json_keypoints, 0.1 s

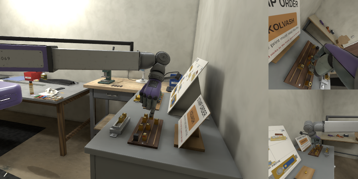R 749 270 1008, -7 0 -100, -2 -100 0, 0, tips 15 37 121, 17 59 122, 7 32 72, -8 28 66, -16 30 57. Base. Camera 870 -349 1260, -30 92 -24, 95 32 4
{"arm": {"points": [756.5, 270.0, 1128.2, 748.8, 279.8, 1008.4, 748.3, 259.8, 1008.5], "thumb": [14.9, 36.5, 121.1], "index": [16.7, 58.8, 121.6], "middle": [6.8, 31.8, 72.2], "ring": [-7.8, 28.4, 66.2], "little": [-16.4, 30.4, 57.5]}, "base": [0.0, 0.0, 0.000]}

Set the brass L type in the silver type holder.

{"arm": {"points": [752.6, 268.0, 1140.8, 743.6, 276.6, 1021.0, 745.6, 256.7, 1021.1], "thumb": [16.0, 46.4, 117.8], "index": [18.1, 48.4, 118.7], "middle": [6.8, 32.8, 70.2], "ring": [-7.8, 28.4, 63.2], "little": [-16.0, 30.7, 58.0]}, "base": [0.1, 0.0, 0.000]}
